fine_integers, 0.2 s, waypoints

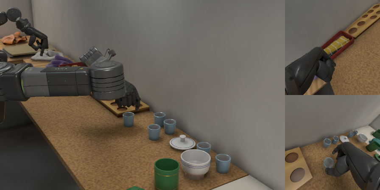R 486 -322 80, 25 8 -96, 31 -95 0, 37, tips 15 11 124, 15 83 125, 6 43 75, -10 40 66, -21 39 60. L 539 354 152, -5 -9 -99, -90 44 0, 0, tips 21 -44 81, 17 -48 125, 6 -43 74, -10 -40 66, -22 -39 60. Base. Camera -392 -1237 602, 68 65 -35, 69 -72 0
48566,-32232,8008,-30382,-4751,-4080,3683,1536,1122,12419,1516,8280,12544,603,4332,7451,-983,4003,6623,-2140,3906,6000,53918,35449,15225,16113,-25918,850,0,2074,-4437,8055,1715,-4797,12456,608,-4333,7442,-1029,-4017,6642,-2218,-3894,5955,0,0,0

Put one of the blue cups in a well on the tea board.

48566,-32496,6532,-30397,-4685,-4069,3696,1540,1111,12418,1521,8239,12470,675,4331,7408,-985,4007,6632,-2105,3980,5967,53947,35438,15223,16114,-25919,854,0,2070,-4447,8061,1733,-4834,12424,606,-4335,7436,-1030,-4018,6634,-2212,-3894,5945,-1,0,-3
